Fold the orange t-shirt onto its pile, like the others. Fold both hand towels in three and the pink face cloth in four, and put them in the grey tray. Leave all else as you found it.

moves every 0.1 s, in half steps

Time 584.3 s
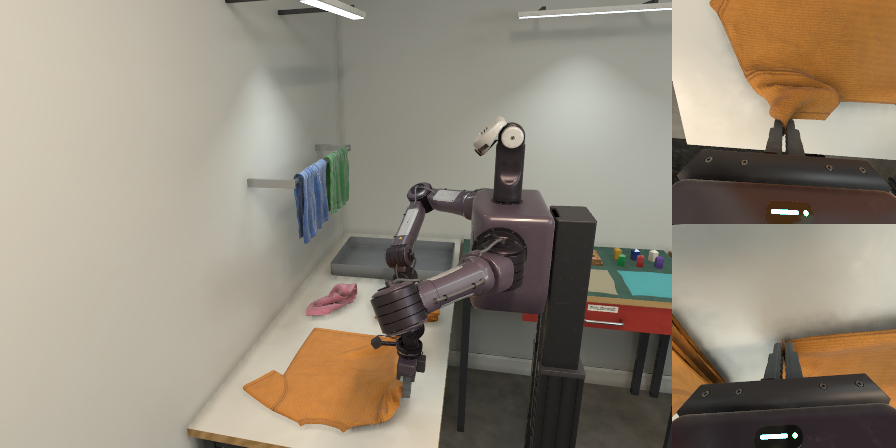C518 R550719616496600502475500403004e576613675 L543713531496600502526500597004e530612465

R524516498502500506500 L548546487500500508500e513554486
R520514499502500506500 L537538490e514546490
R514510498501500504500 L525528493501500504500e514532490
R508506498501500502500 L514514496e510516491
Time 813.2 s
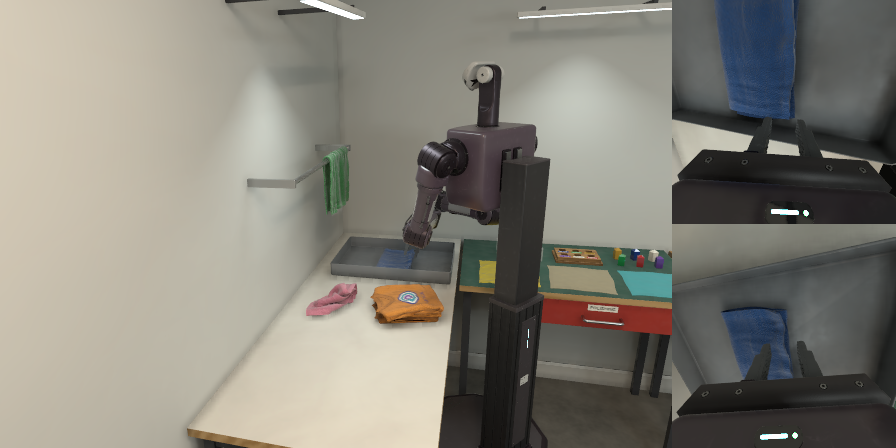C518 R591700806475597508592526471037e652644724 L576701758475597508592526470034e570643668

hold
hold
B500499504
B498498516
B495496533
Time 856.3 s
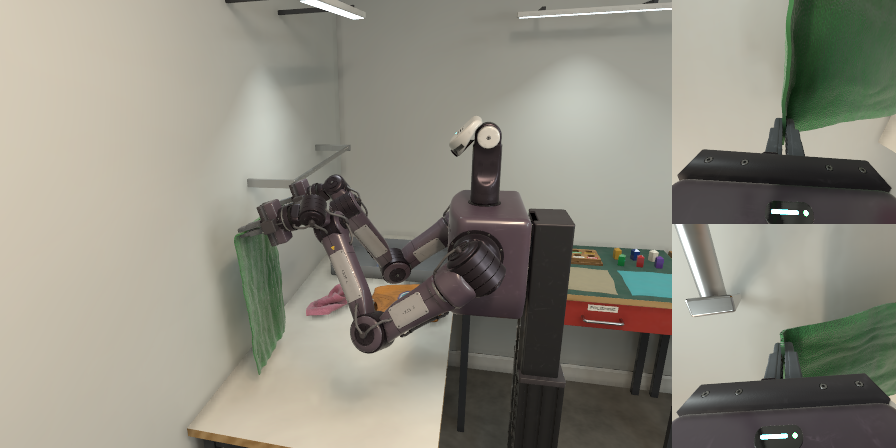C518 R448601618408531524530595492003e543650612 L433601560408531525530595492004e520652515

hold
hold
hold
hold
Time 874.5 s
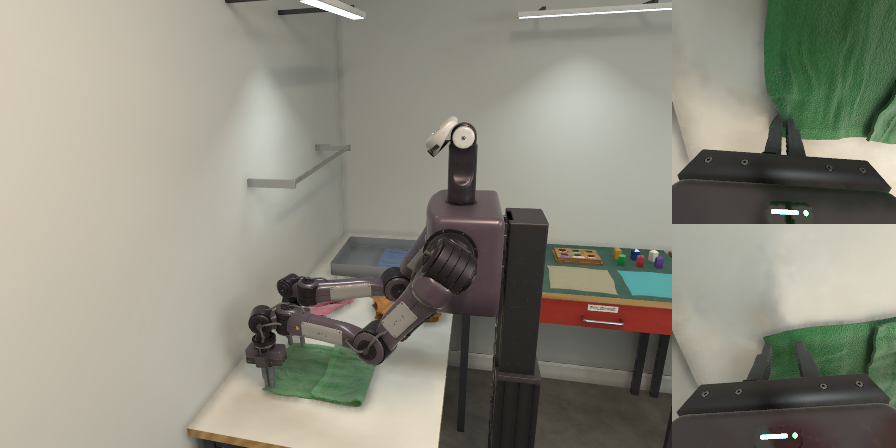C518 R459722616506600499597494475039e544666611 L444722561505600498596495474006e521665523

R496490501 L496490501499500496500
R498492500500500498500 L496492501499500496500
R500496500500500498500
hold
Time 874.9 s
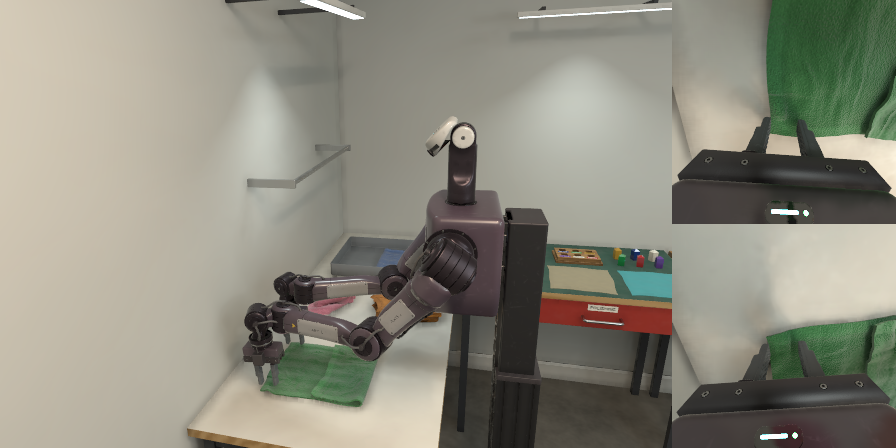C518 R458721616508600498596492475040e542664611 L443721561508600498596492474040e519663525

hold
hold
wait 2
R498498500 L498498500
R494500500 L496500501500500502500
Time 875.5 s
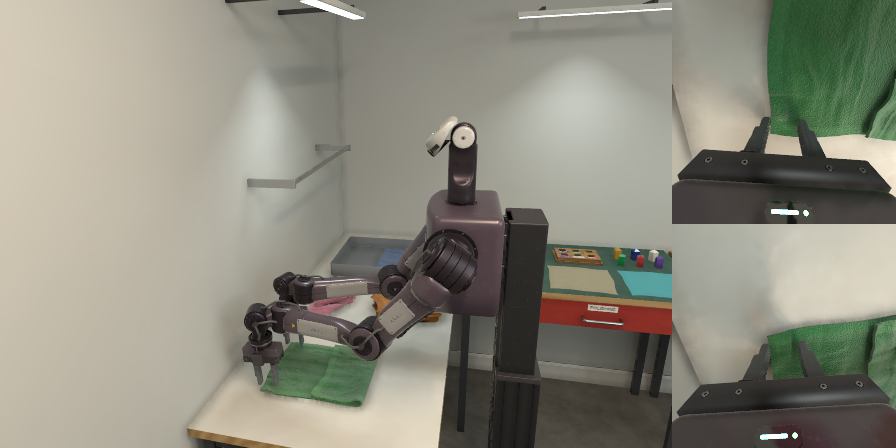C518 R457721616508600498596492475040e542664611 L442721561507600498596492474040e519663525

R492504500500502502500 L494506501
R494510500 L496512501
R498510500 L500510502
R502508500 L504508499
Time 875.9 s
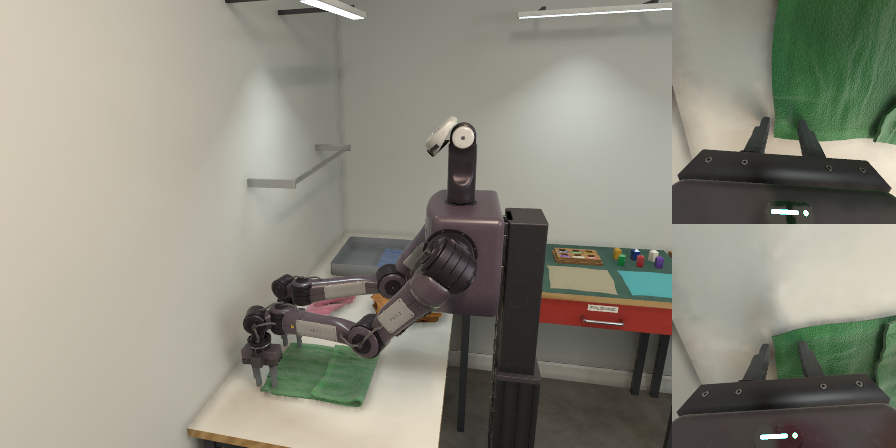C518 R456723616507600498596493474040e540662610 L441723562507600498596493474040e518662526

R504504499 L503504497
hold
hold
hold
R502500501 L502500500
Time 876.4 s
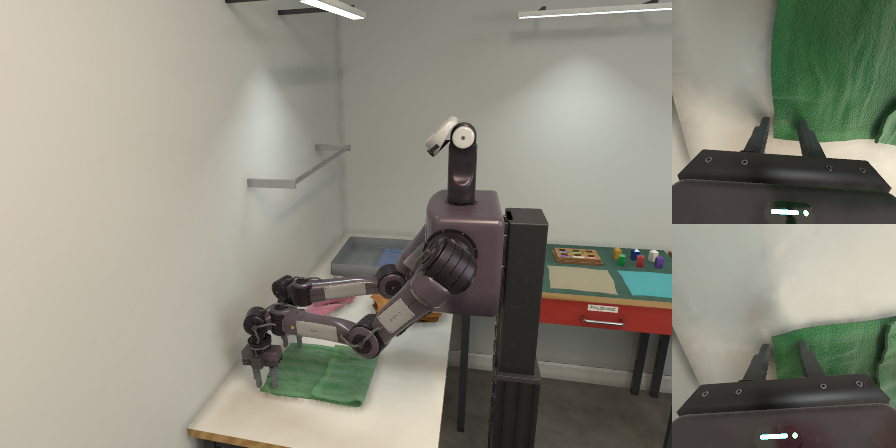C518 R456724616507600498596493474040e540662609 L441724562507600498596493474040e518662526

R502502501 L502502500
L504502499
R502500500
L504500499
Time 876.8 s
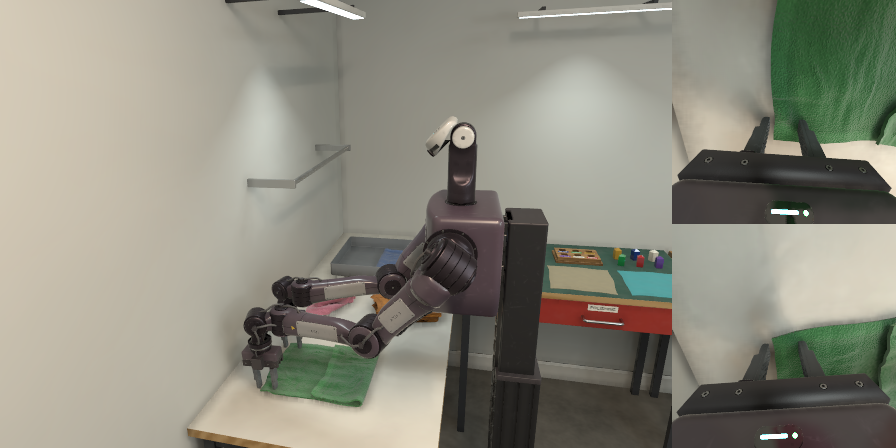C518 R456724616507600498596493474040e540662609 L441724562507600498596493474040e518662526

R504500499 L501502498
R504502499
R504502499498500500495 L504500499500500502495
R504500499 L504502499
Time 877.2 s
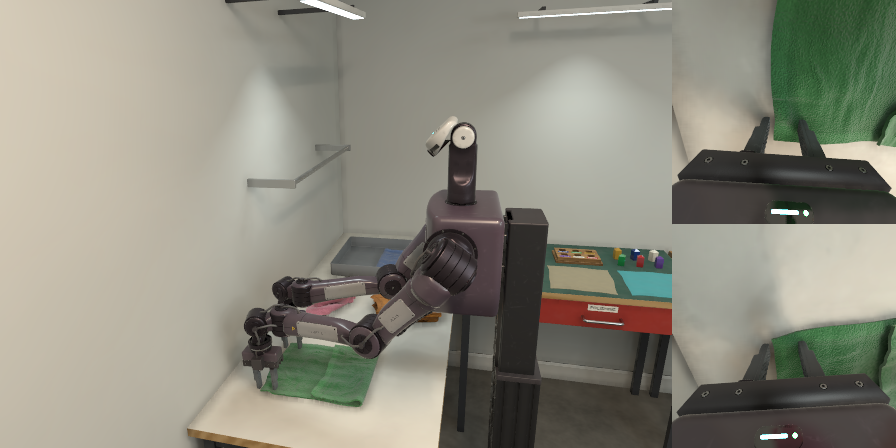C518 R456725616507600498596493474040e540662609 L441725562506600498596494474039e519662526

R506502499500500500490 L505502497500500500490
R508502498 L507502496
R508500498500500500485 L507502496500500500494
R506502500 L508504498
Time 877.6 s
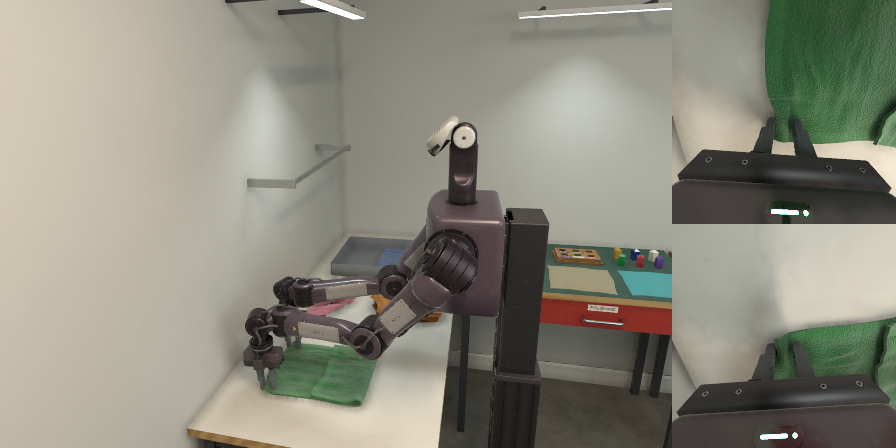C518 R457725616507600498596493474025e541663609 L442725561506600498596493474024e519662526

R506504500500500500495 L506504499500500500495
R508504500 L507504496
R508504500500500500495 L507504496500500500495
R510504498 L509504496
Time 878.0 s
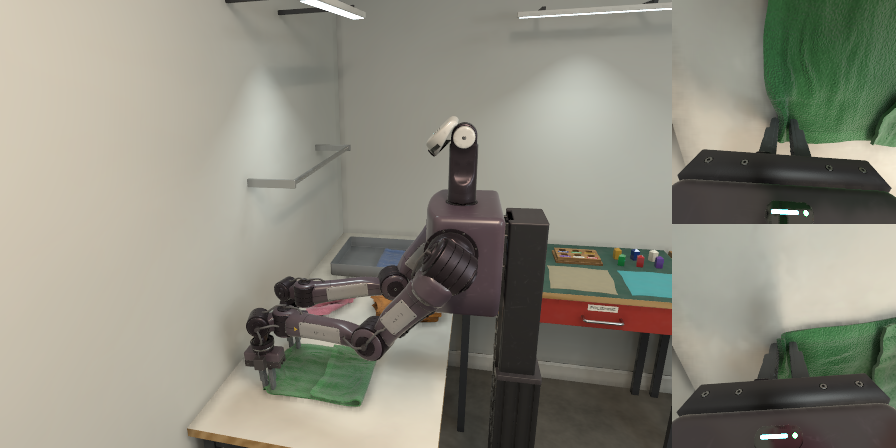C518 R458725616507600498596493474015e542664609 L443725561506600498596493474015e520663525

R508506498502500501495 L507506496500498500495
R508504500 L507504496
R508504500500500500497 L507506496500500500497
R508506500 L510506498
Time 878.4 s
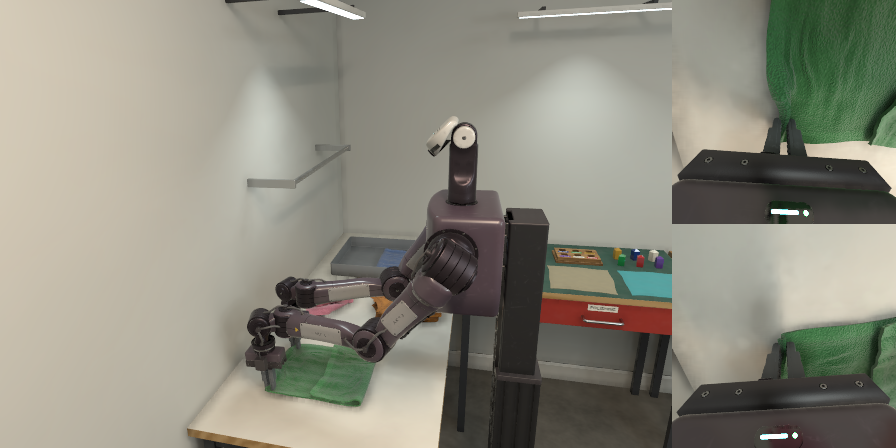C518 R459725615506600498596494474008e543665609 L444725561506600499596494475008e521664525

R508506500
R510504499 L509506496
R510504499 L509506496
R508506500
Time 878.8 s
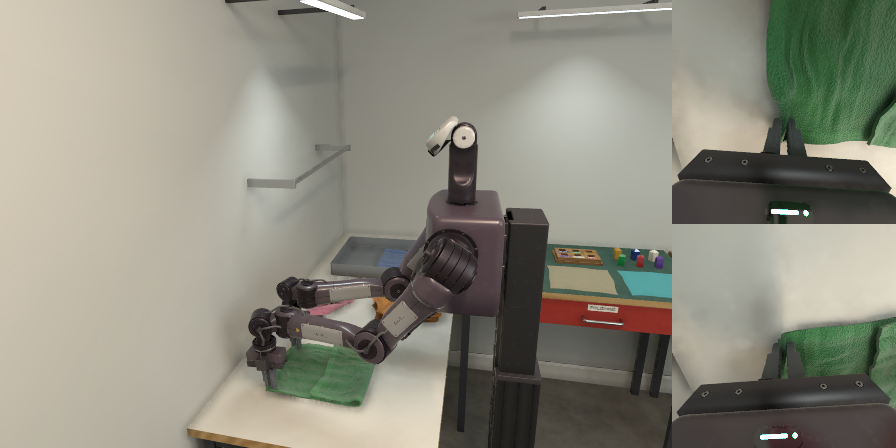C518 R459725615506600498596494474008e544665609 L445725561506600499596494475008e521665524

L508504498
hold
hold
R506504500
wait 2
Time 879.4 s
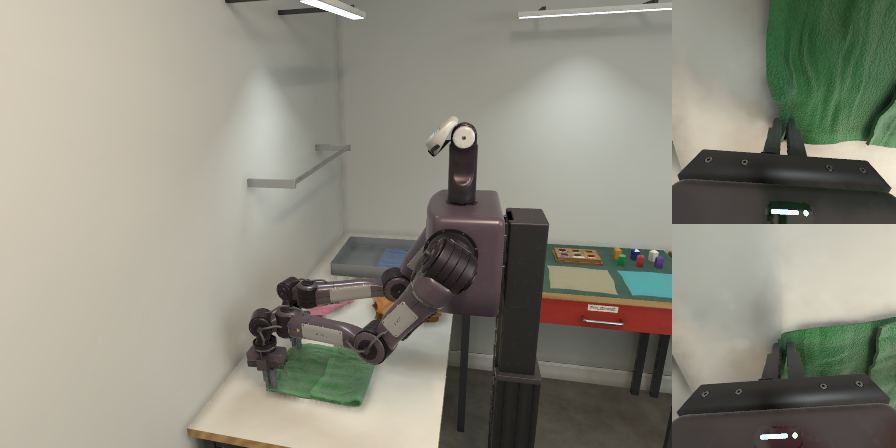C518 R460725615506600498596494474008e544666609 L445725561506600499596494475008e522665524

R508496500500500502500 L507496496500500502500
R514484498501500504500 L513486495501500506500
R520472499501500506500 L519472493500500508500
R528462495502500510500 L525462494501500510500
